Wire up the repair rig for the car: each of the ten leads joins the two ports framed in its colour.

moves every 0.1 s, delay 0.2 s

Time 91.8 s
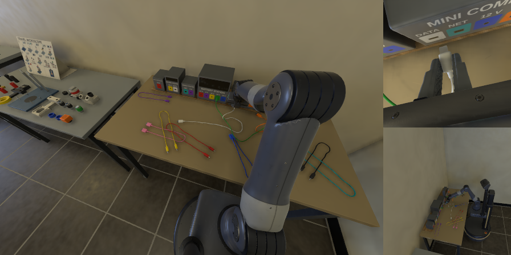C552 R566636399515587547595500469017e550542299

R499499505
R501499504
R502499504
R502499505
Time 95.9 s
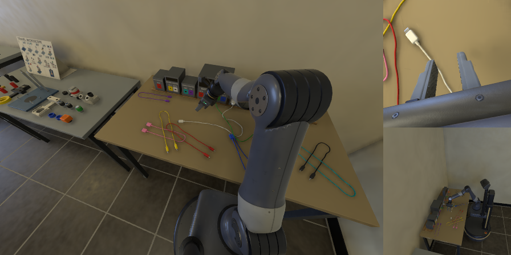C552 R505627381453587516533500594031e540541296

R466509487500472501500
R468514489500475501500
R475516491500483500500
R484517494500491500500
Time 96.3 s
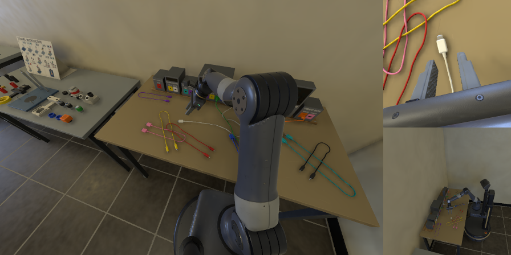C552 R488632376450587494488500599031e534547303

R493512497
hold
hold
hold
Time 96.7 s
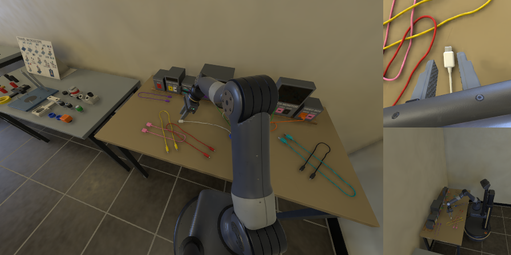C552 R485637375451587492483500599031e531549306

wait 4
R501503498500505500500
R501508497500510500500
R500510497500512500500
R499510498500511500500
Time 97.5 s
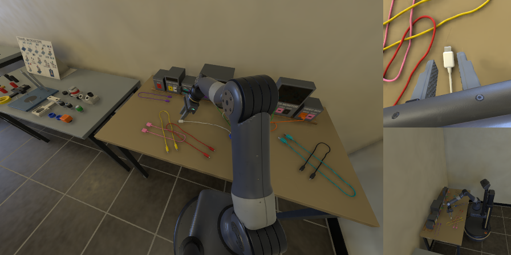C552 R485638375450587495491500600031e532548305

R499512498500507500500
R499514498
R499512499
R500508499
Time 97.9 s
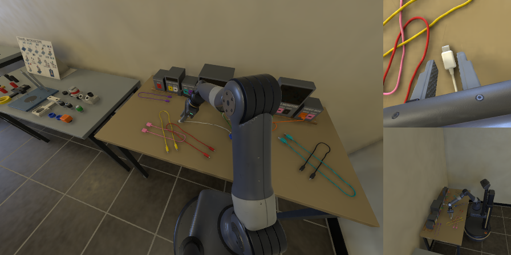C552 R484644374450587501502501600031e531549305

R501504499
hold
hold
R501499499501500500469
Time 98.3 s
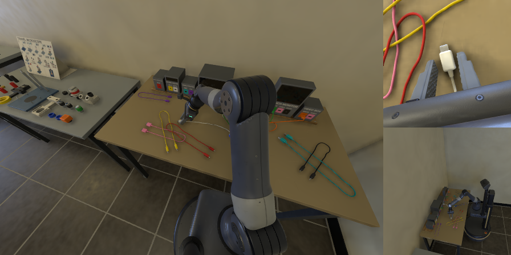C552 R484647374450587500502501600031e531550306

hold
R500499499
hold
hold
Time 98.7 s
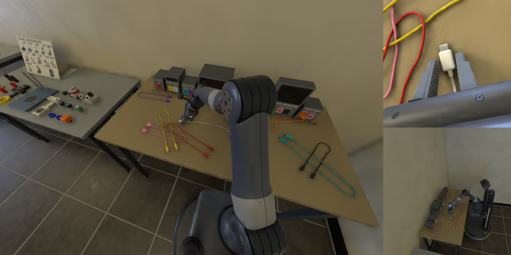C552 R484647374450587501502500600018e531549306

hold
R501498499
R501493499
R501486499
R501479499
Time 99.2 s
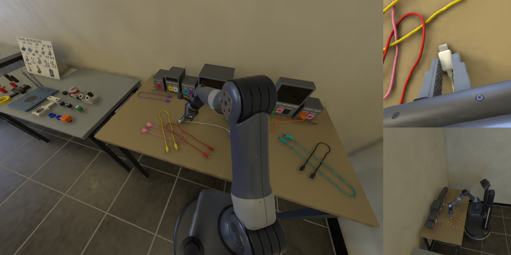C552 R484645374450587501502500600017e531549305

R500477499
R500484500
hold
R501499499
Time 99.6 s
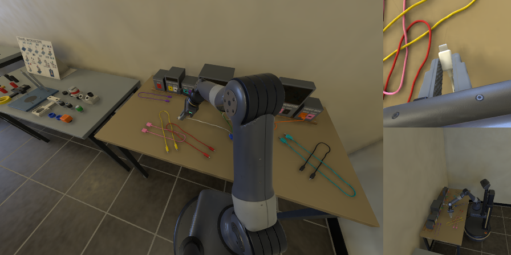C552 R484638374450587501502500600017e531546302

hold
R501498499
R501493499
R501487499
R501482499
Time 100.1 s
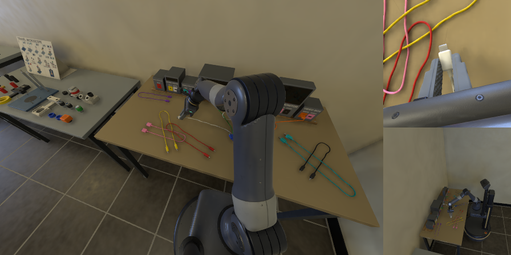C552 R484637374450587501502500600017e532546302

R500479499
R500481500
R501485500
R501491499
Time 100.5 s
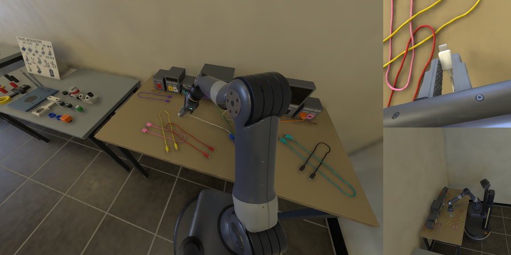C552 R484629374450587501502500600017e532544299

hold
hold
hold
B500503500
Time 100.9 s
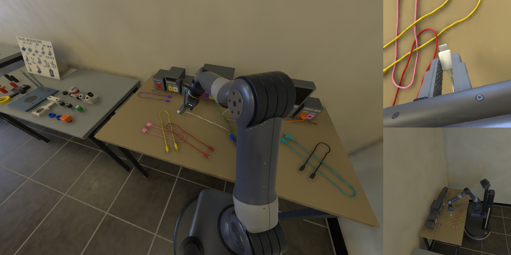C552 R484627374450587501502500600017e532543299

B500511500
B500522500
B500533500
B500543500
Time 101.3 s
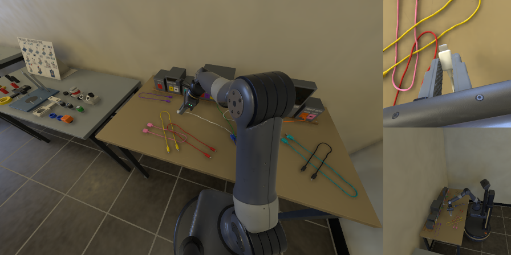C552 R484627374450587501502500600017e534543298

B500551500
B500558500
B500563500
B501565500
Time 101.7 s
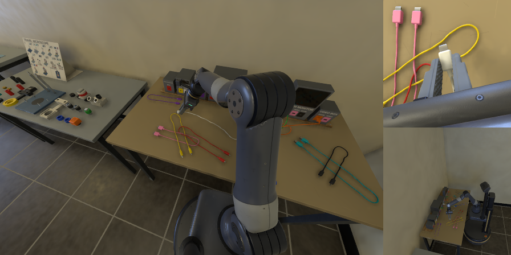C552 R484627374450587501502500600017e536543298

B501565500
B500564500
B500560500
B500554500
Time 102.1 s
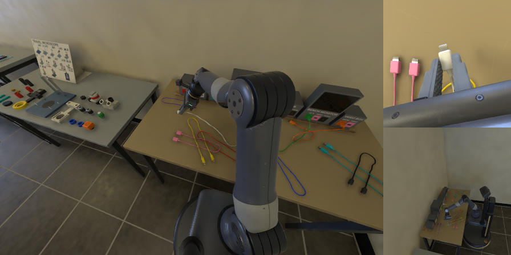C552 R484627374450587501502500600017e533543299

B500546500
B500538500
B500528500
B500517500
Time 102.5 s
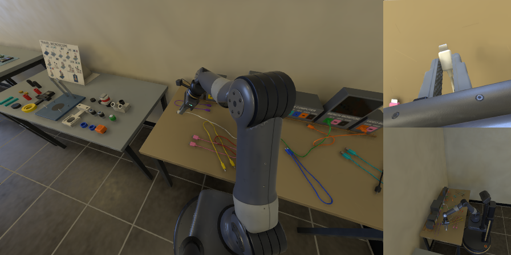C552 R485627374450587501502500600017e533543298

hold
hold
B500500500
hold
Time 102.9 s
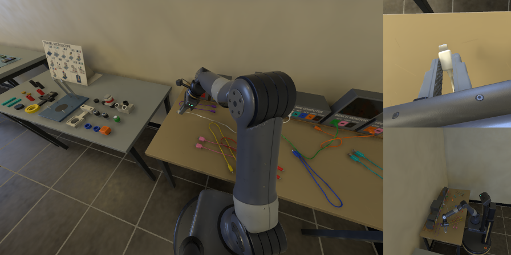C552 R485627374450587501502500600017e533543299

hold
hold
R508499500500501500500
R516499502500504500500
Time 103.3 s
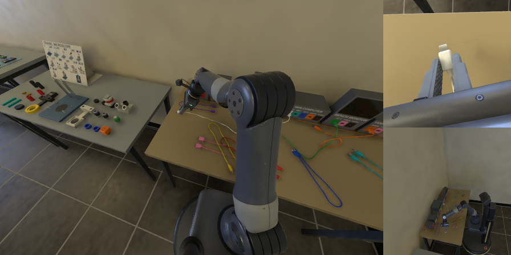C552 R484627374450587501502500600017e532543299

R522499504500511500500
R525499506500518500500
R528498507500524500500
R530499508501527500500
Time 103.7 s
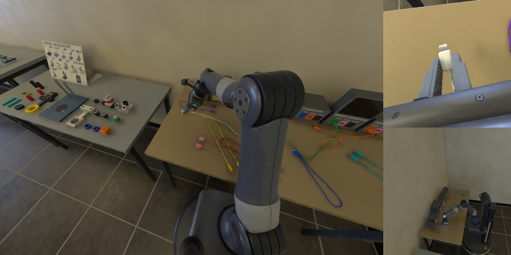C552 R492627376451587508517500599017e536541296

R531499508501529500500
R531499507500529500500
R532499507500529500500
R532499507501528499500
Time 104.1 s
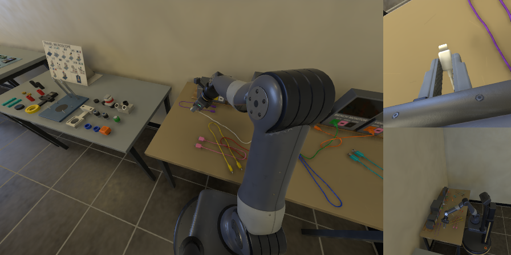C552 R506627380458586528557500582017e540537290

R531499507501528499500
R532500508500529500500
R532500509500529500500
R531501509500529500500
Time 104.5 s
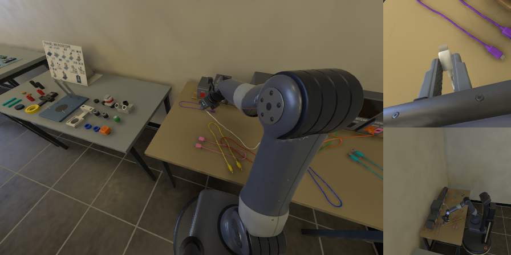C552 R519627384474586543586500551017e542535286

R530502510501529500500
R529504512501529500500
R527507515500530500500
R523509518500528500500
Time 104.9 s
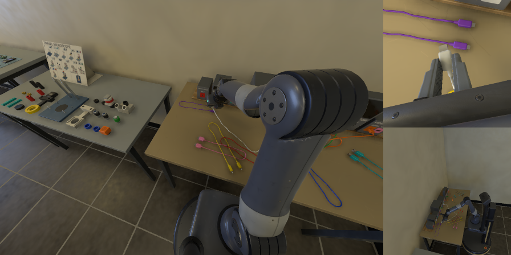C552 R533628389495586551600500510017e542535287

R518512522501524499500
R513513524501519500500
R509511521500511500500
R507507517500504500500
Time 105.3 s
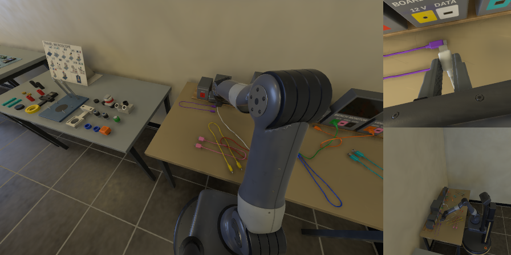C552 R541634398513586549597500474017e540541297

R504502509
hold
hold
hold
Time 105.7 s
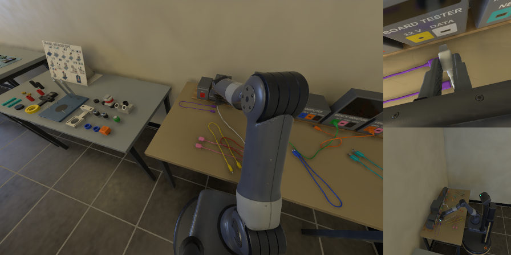C552 R542636403515586548596500470017e540544301

R506499503
R511499507500501500500
R510499507
R505499504
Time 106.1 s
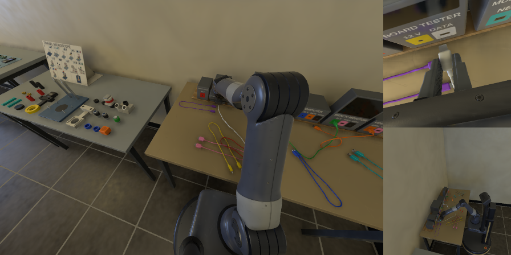C552 R545635405515586548595500470017e541545302

R502499503
R502499504
R503499507501500500500
R504499509
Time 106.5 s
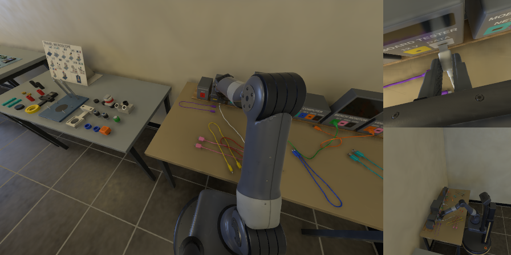C552 R546636407515586548595500470017e542546304

R503499509502500500500
R503499509
R503499507
hold
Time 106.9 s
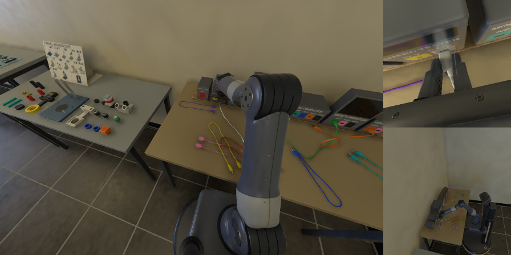C552 R547636409515586548595500469017e542548306

R501499503
R500499500501499500500
R500498498
R500499497
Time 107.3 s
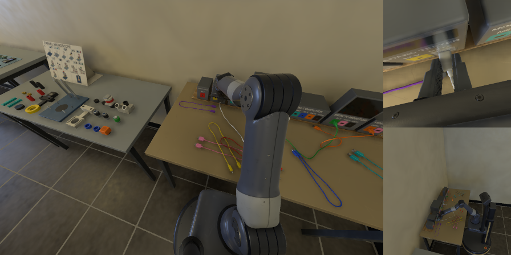C552 R547636409515586548595500470017e542548306

R500499496
hold
hold
R500498497500500500510
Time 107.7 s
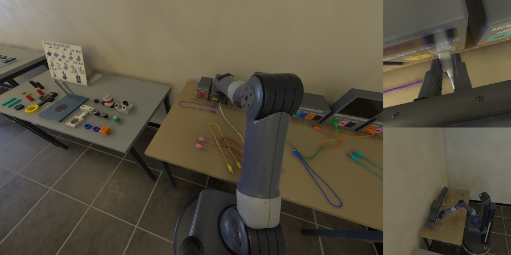C552 R547636409515586549595500470017e542547305

R500498497500500500509
hold
R500500498
R499497496
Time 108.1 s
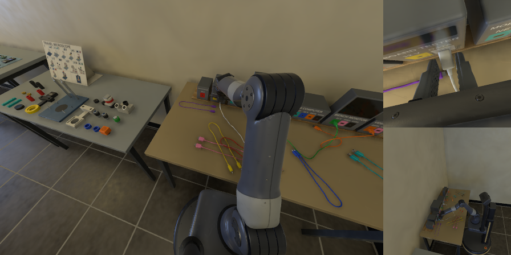C552 R547635408515586549595500470026e542547305

R498490493
R497484486
R494481478
R493483475
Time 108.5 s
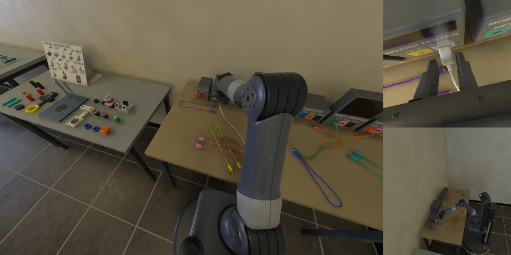C552 R546632405515586549595500470026e542544301

R494488478
R497494485
R499498493
R500499498
